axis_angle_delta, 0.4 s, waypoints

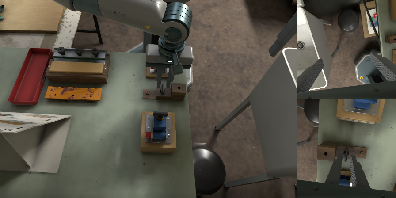R 562 13 882, -1 0 -100, 5 -100 0, 21. L 573 337 1095, 0 0 -100, 0 -100 0, 128. Base. Camera 938 -27 1451, -48 -1 -88, -9 100 4

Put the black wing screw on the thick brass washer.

right position: 0.2 0.0 -2.5; rotation: 0.29 -0.48 0.83 1.5
left position: -0.1 0.0 0.0
base: 0.0 0.0 0.0
